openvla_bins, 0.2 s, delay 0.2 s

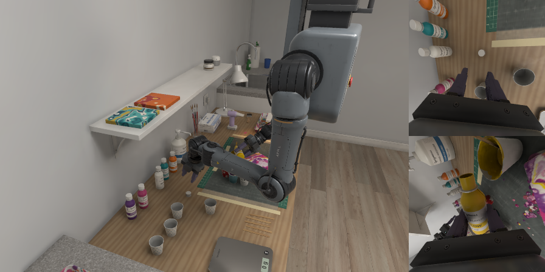R 195 101 1511, -81 58 -9, 51 76 40, 42. L -70 185 1231, -23 71 67, 79 53 -30, 42. Base. Camera 888, 0 -89 -46

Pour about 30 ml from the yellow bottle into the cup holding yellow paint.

128 127 128 127 128 128 105 128 128 128 128 128 128 113 128 128 128
